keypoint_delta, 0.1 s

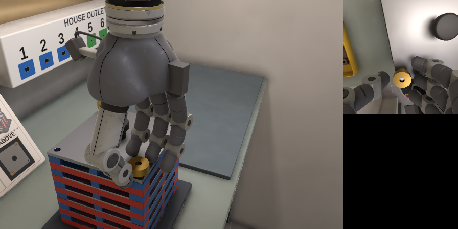R -35 260 314, 0 100 0, 55 0 84, 38, tips 0 -30 176, 30 24 177, 0 31 179, -30 25 177. Base. Camera 462, 2 51 86, 100 -4 0

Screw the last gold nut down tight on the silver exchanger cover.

R501500500523500487476500513t500498500i500505501m500499499r500504500 B500500500
